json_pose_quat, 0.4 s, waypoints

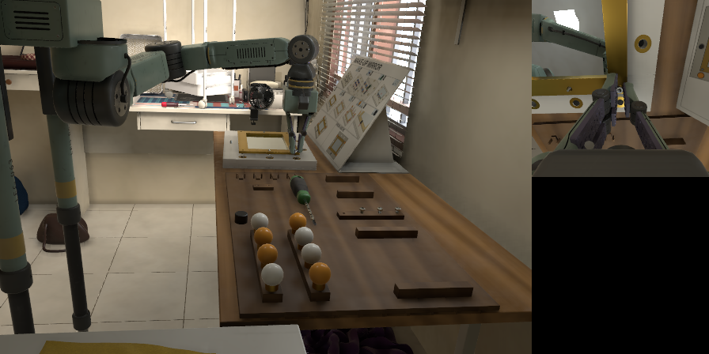R 659 262 54, 0 0 -100, 100 -2 0, 7. Base. Camera 492 -881 366, 7 94 -33, 100 -6 5
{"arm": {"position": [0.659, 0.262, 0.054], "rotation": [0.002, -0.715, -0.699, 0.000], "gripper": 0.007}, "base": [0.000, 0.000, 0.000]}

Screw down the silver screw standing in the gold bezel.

{"arm": {"position": [0.659, 0.261, 0.054], "rotation": [-0.003, -0.960, -0.281, -0.002], "gripper": 0.000}}
